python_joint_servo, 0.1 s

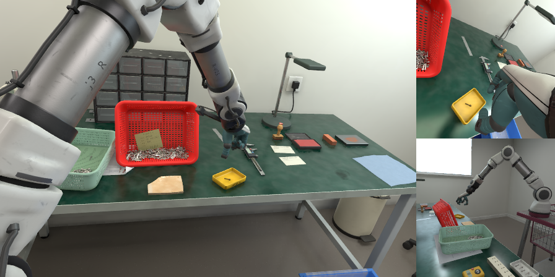R joints 41 39 -3 100 47 6 -49, 785 -560 882, 0 0 -100, 78 -63 0, 22, tips 17 21 107, 16 73 108, 6 43 74, -10 40 66. Camera 53 -286 1319, 86 -23 -45, -21 -97 11
arm.servo_j([0.720, 0.674, -0.059, 1.745, 0.816, 0.106, -0.861])
arm.gripper.move(0.022)
arm.move_thumb(0.017, 0.021, 0.107)
arm.move_index(0.016, 0.073, 0.108)
arm.move_middle(0.006, 0.043, 0.074)
arm.move_ring(-0.010, 0.040, 0.066)

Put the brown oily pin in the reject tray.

finish()
